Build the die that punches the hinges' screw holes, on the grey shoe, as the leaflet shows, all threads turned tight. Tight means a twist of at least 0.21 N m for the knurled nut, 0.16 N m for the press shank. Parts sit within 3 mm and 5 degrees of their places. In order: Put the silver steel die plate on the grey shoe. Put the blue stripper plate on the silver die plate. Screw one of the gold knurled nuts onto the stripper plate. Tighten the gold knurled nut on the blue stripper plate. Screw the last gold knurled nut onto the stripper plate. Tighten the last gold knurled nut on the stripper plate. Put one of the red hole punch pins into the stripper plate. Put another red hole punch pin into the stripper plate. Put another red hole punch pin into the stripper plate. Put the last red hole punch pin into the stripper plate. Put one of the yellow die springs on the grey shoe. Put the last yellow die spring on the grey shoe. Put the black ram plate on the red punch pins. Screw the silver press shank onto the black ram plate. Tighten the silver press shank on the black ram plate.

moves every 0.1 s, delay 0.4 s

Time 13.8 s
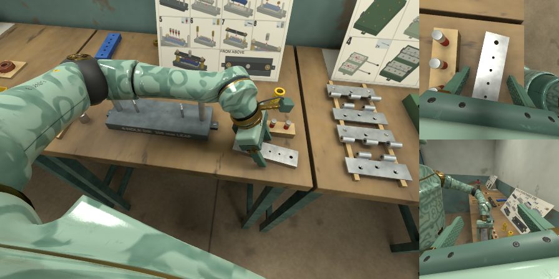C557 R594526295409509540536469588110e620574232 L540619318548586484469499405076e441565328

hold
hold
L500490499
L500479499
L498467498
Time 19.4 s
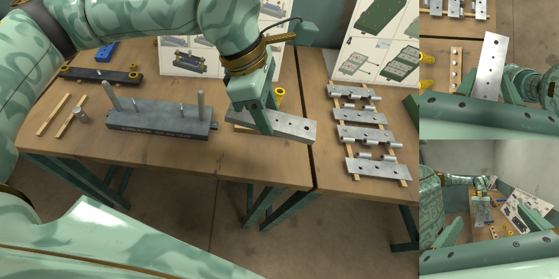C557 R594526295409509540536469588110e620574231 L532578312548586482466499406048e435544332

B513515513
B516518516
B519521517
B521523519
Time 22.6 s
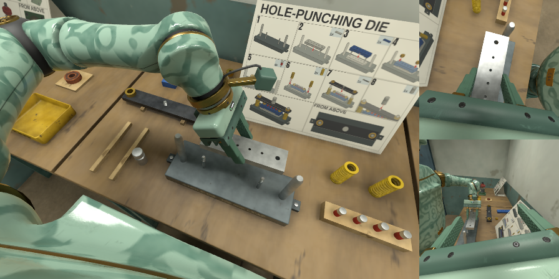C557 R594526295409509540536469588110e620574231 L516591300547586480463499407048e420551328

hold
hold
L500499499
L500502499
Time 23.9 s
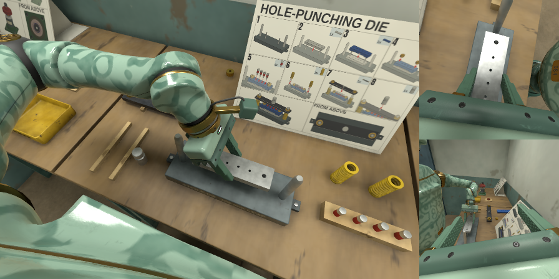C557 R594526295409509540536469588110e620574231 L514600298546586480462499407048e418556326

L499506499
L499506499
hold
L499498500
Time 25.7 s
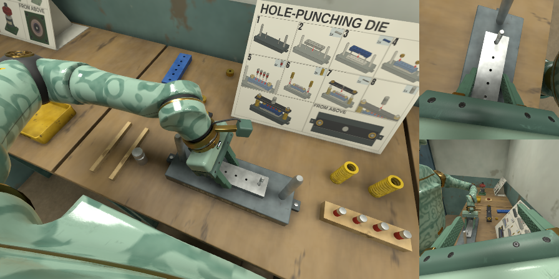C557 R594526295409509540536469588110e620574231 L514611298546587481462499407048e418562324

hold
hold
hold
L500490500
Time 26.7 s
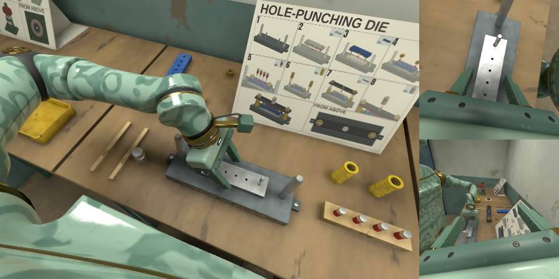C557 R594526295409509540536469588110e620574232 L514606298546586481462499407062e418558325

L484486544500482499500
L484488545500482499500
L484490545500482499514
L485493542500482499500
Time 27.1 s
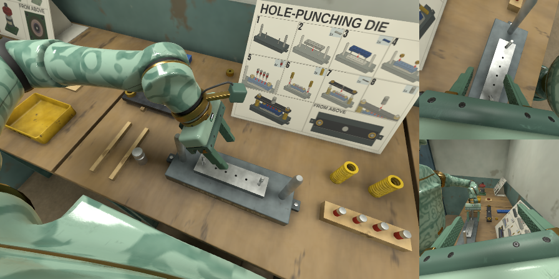C557 R594526295409509540536469588110e620574232 L510597311550586490481500402062e409553323

L486496539501482499500
L485498539501481499500
L484498542501481499500
L483499544501481499500
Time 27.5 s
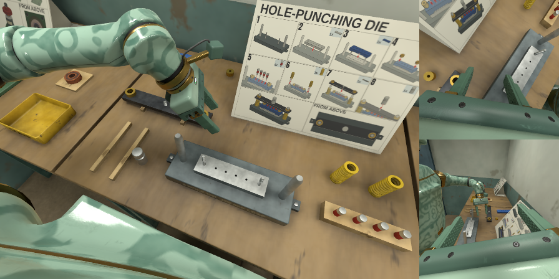C557 R594526295409509540536469588110e620574231 L503592331552585503508499400076e402550319

L483499544501481499500
L483500543501482499500e501496501
L483501542501482499500
L484502540501481499500
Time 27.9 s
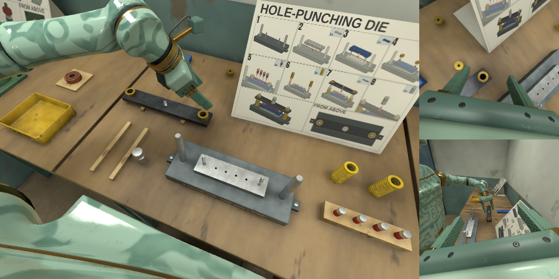C557 R594526295409509540536469588110e620574232 L496591349550584519536499407076e399549318

L485505537501481500500
L484511539502482500500
L483516543502482499500
L483520542501481499500
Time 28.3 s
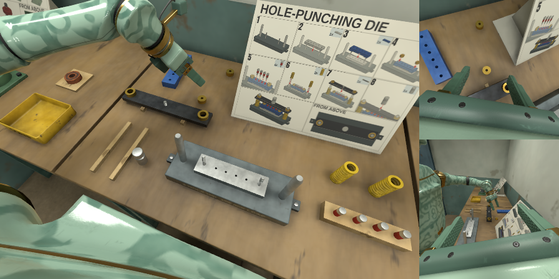C557 R594526295409509540536469588110e620574232 L489592366545584531558499419076e399548318

L484523539501481500500
L485524536502482500500
L486523532502483500500
L489518524502487500500
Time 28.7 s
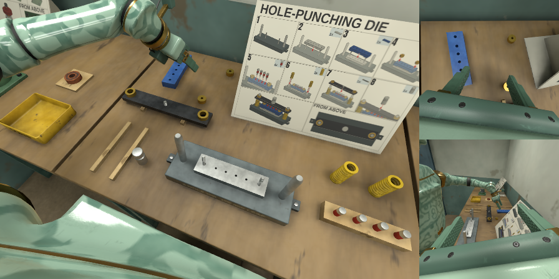C557 R594526295409509540536469588110e620574231 L481598387534583545581499441076e404552320

L493512516501491500500
L497505508
L500501502501499500500
hold
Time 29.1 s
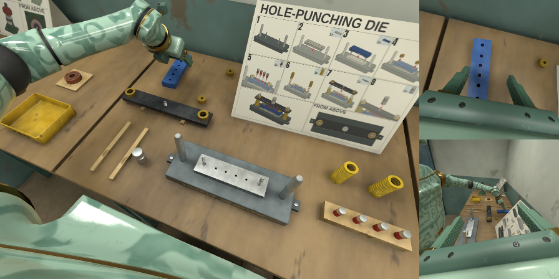C557 R594526295409509540536469588110e620574231 L475607401522582552593499462076e410556322

hold
L499507498
L498514497
L498516497
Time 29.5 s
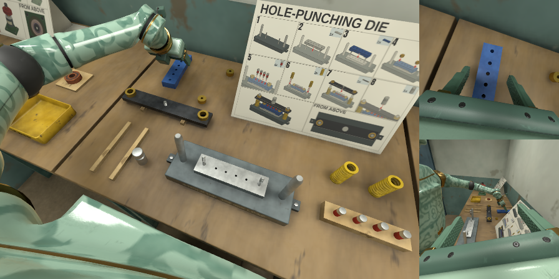C557 R594526295409509540536469588110e620574231 L473611405518582555595499470076e413558323

L499514499
L499509499
hold
hold
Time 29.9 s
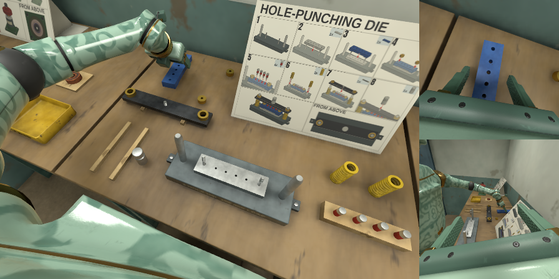C557 R594526295409509540536469588110e620574231 L472614405518582555595499470076e413559323

L500499500500500500460
L500499500500500500460
L500499500500500500460
L500499500500499500487
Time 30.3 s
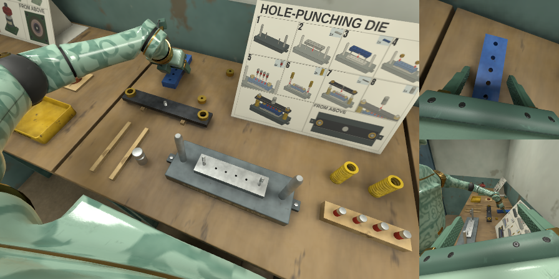C557 R594526295409509540536469588110e620574231 L472618404518582555595499470076e413561322

hold
L500499499500500500500
hold
hold
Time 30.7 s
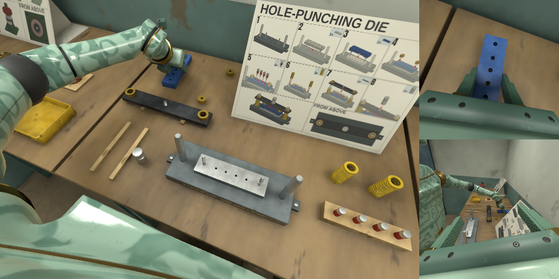C557 R594526295409509540536469588110e620574231 L472618405518582555595499470048e413561322

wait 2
L500490499
L500480499
L501468499
L501462496
L503464491501505500500
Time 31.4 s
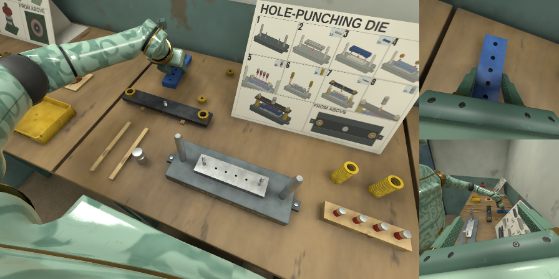C557 R594526295409509540536469588110e620574231 L472618404517582554595499470048e413561322

L506467486501509500500
L510463479501513499500
L513456472501517499500
L514453469501519500500
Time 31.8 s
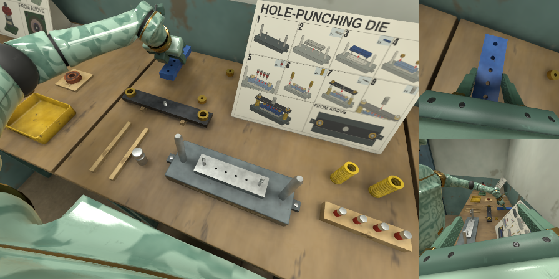C557 R594526295409509540536469588110e620574231 L473605402519582553595500467048e410555323

L514454468501519500500
L515457466501519499500
L515461463501519499500
L516468460501519499500
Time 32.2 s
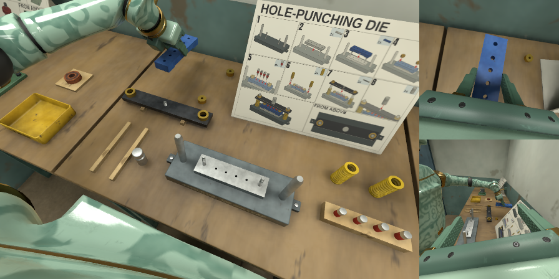C557 R594526295409509540536469588110e620574231 L478589392531583547584500446048e404549321

L517475459501519499500
L518482456501519499500
L518488453501519499500
L519492450501519499500e497497498
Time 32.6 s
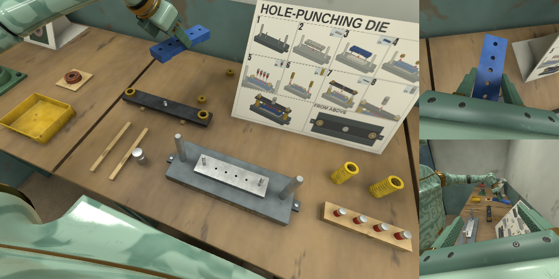C557 R594526295409509540536469588110e620574231 L485574376544582536565499424048e400543319

L520495448500519499500e500497500
L519496448500519500500e502499502
L518497449500519500500e506501504
L517499453500519499500e507502504
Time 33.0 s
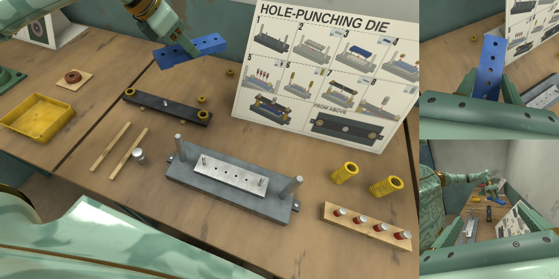C557 R594526295409509540536469588110e620574231 L493570356553582523540500408048e398542318

L516502455500519499500e508503505
L517506453500519499500e511506507
L518511452500518499500e514508508
L517516452500518499500e517511508
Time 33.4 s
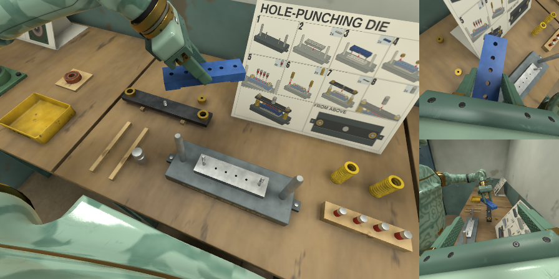C557 R594526295409509540536469588110e620574231 L501571335557582507512499401048e400542319

L515519453500518499500e519513508
L513519459500518499500e519513507
L510517466500516499500e517513505
L507516477500510499500e512511503
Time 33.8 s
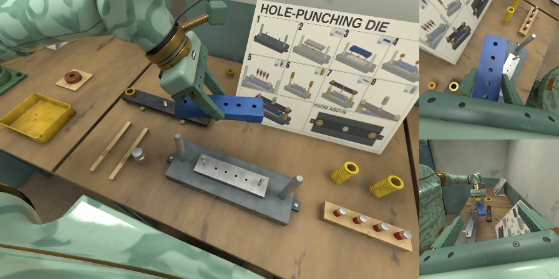C557 R594526295409509540536469588110e620574231 L509577314557582491484500401048e406546323

L504516486e506511500
L501515493499501500500e501509498
L499513497e499508497
L499507499e498504498
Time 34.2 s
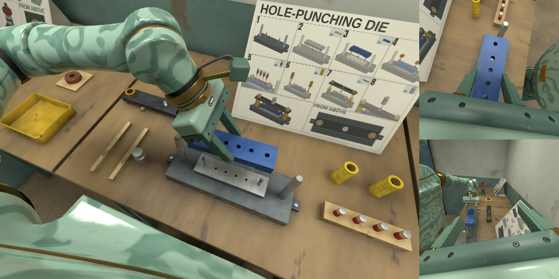C557 R594526295409509540536469588110e620574231 L514586300554581479464500407048e413551325

L499499500500500499500e499500499
L499496499e499498500
Le499498500
hold
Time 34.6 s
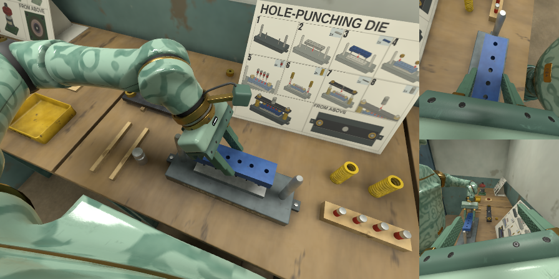C557 R594526295409509540536469588110e620574231 L515594298553582478462499407048e415556325

L499497500
L499500500
L500502499500501499500
L500503499
L499502499
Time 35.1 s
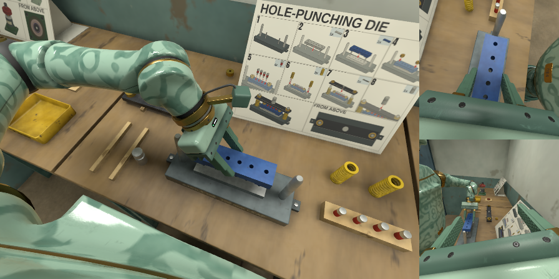C557 R594526295409509540536469588110e620574231 L515594298554581478462500407048e414556325

L499502499
L499502500
hold
hold
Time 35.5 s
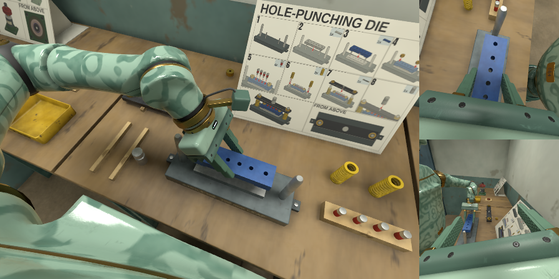C557 R594526295409509540536469588110e620574231 L515596298554581477461500408048e414557324

hold
L499500499
L499504499
L499506499
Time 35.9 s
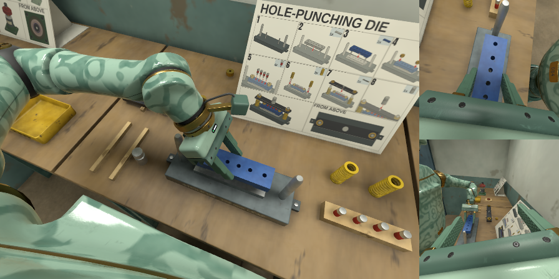C557 R594526295409509540536469588110e620574231 L515598298554581477462500408048e414558324

L499506499
L499502499
hold
hold
L499502500
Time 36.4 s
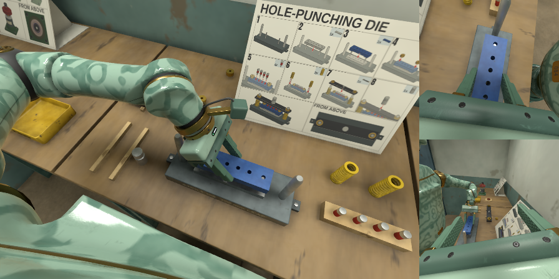C557 R594526295409509540536469588110e620574231 L515601298554581477461500408048e414559323

L499505500
L499509500
L499512500
hold
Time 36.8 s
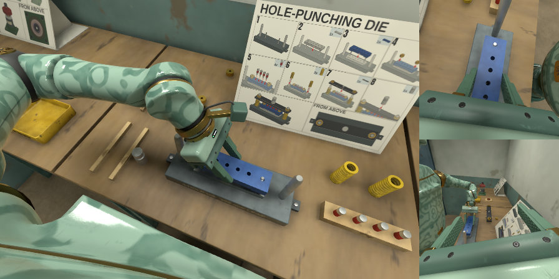C557 R594526295409509540536469588110e620574232 L515602298554581478461500408048e414560323

L499512500500499501500
hold
hold
L499508500
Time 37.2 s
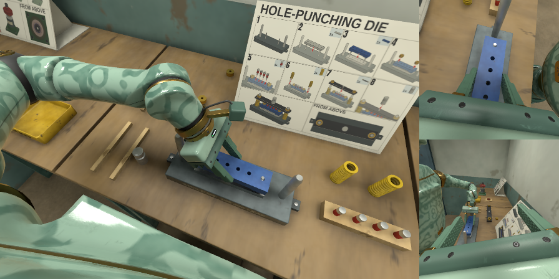C557 R595526296409509540536469588110e620574232 L515602298555580477461500408048e413560323

L499504500
L499500500
L498496500
hold
hold
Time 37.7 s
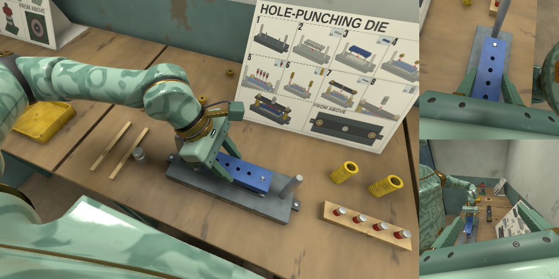C557 R594526296409509540536469588110e620574232 L515602298556580477461500408048e413560323

hold
hold
L499495500499499499500
L499493500499499498500
L499493500499500496500
